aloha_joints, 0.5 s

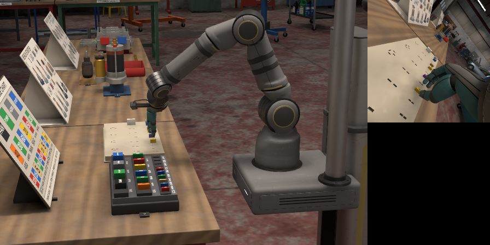R joints -1 13 -17 117 -49 50 108, 414 -204 40, 0 -7 -100, 1 -100 7, 14, tips 12 25 104, 20 53 105, 6 52 105. Torso joints 444. Base. Camera 534 1672 628, -11 -95 -29, -99 12 -1
[-0.026, 0.229, -0.292, 2.044, -0.862, 0.876, 1.879, 0.18, 0.012, 0.025, 0.104, 0.020, 0.053, 0.105, 0.006, 0.052, 0.105, 0.444, 0.000, 0.000, 0.000]

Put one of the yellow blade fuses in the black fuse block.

[-0.024, 0.286, -0.303, 2.061, -0.897, 0.814, 1.942, 0.18, 0.013, 0.026, 0.104, 0.020, 0.053, 0.106, 0.006, 0.052, 0.105, 0.444, 0.000, 0.000, -0.001]
